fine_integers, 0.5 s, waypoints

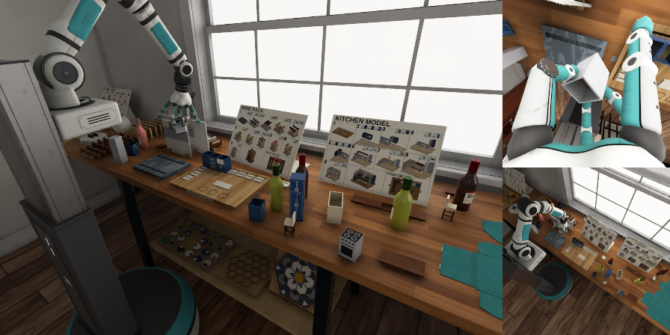R 500 9 247, -13 22 -97, -69 -72 -8, 49, tips 0 -32 147, 95 -31 143, 19 27 146, -18 26 146, -90 -29 145. Base. Camera -323 -1030 614, 71 54 -45, 58 -81 -6
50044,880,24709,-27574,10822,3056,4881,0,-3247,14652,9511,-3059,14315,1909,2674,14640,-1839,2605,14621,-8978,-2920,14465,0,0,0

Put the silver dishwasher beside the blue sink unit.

52560,-18217,21623,-22608,17438,2421,3427,0,-1810,14046,9986,-3206,13964,1678,1507,14245,-1738,1405,14221,-8946,-2906,14481,-3,-20,0
